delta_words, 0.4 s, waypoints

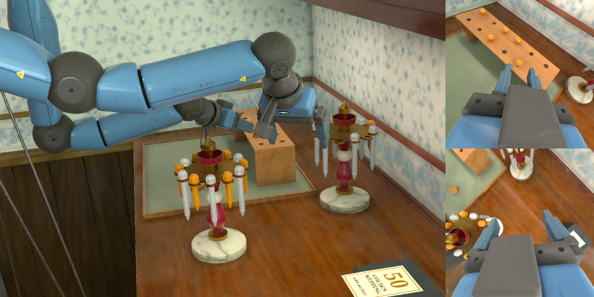R 118 361 963, 22 84 49, 91 0 -41, 94. L 18 471 1378, 61 50 62, 71 0 -70, 36. Base. Camera 637, -3 36 93, 100 8 0

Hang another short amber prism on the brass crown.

R right 0 L right 36 down 30 away 36 B500500500
